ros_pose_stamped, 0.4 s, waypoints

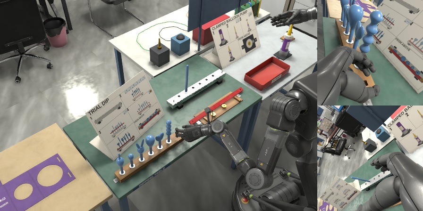R 429 -109 497, 5 98 -19, 92 -12 -38, 96, tips 15 -12 123, 21 106 124, 4 106 125, -13 107 122, -28 104 102. L 359 522 83, 82 10 -57, 10 -99 -3, 26, tips 15 -26 125, 24 -67 125, 6 -67 125, -10 -40 66, -22 -40 59. Base. Camera -556 1127 1376, 62 -32 -71, -48 -87 -3
right_pose: {position: {x: 0.4288, y: -0.1094, z: 0.4968}, orientation: {x: -0.652, y: -0.411, z: -0.368, w: 0.520}}
right_gripper: {position: 0.0960}
right_thumb: {thumb_x: 0.0149, thumb_y: -0.0120, thumb_z: 0.1231}
right_index: {index_x: 0.0211, index_y: 0.1056, index_z: 0.1242}
right_middle: {middle_x: 0.0039, middle_y: 0.1063, middle_z: 0.1253}
right_ring: {ring_x: -0.0126, ring_y: 0.1067, ring_z: 0.1216}
right_little: {little_x: -0.0282, little_y: 0.1044, little_z: 0.1022}
left_pose: {position: {x: 0.3594, y: 0.5223, z: 0.0825}, orientation: {x: -0.884, y: -0.039, z: -0.464, w: 0.037}}
left_gripper: {position: 0.0262}
left_thumb: {thumb_x: 0.0153, thumb_y: -0.0262, thumb_z: 0.1247}
left_index: {index_x: 0.0239, index_y: -0.0674, index_z: 0.1253}
left_middle: {middle_x: 0.0060, middle_y: -0.0675, middle_z: 0.1250}
left_ring: {ring_x: -0.0100, ring_y: -0.0403, ring_z: 0.0659}
left_little: {little_x: -0.0217, little_y: -0.0395, little_z: 0.0592}
base: {forward: 0.0000, left: 0.0000, turn_left: 0.000}

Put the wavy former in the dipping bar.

right_pose: {position: {x: 0.4281, y: -0.1095, z: 0.4969}, orientation: {x: -0.652, y: -0.410, z: -0.368, w: 0.520}}
left_pose: {position: {x: 0.2906, y: 0.5906, z: 0.0765}, orientation: {x: -0.837, y: -0.046, z: -0.544, w: 0.031}}
left_gripper: {position: 0.0258}
left_thumb: {thumb_x: 0.0154, thumb_y: -0.0262, thumb_z: 0.1248}
left_index: {index_x: 0.0239, index_y: -0.0676, index_z: 0.1254}
left_ring: {ring_x: -0.0100, ring_y: -0.0402, ring_z: 0.0655}
left_little: {little_x: -0.0217, little_y: -0.0397, little_z: 0.0592}
base: {forward: -0.0001, left: 0.0000, turn_left: 0.000}
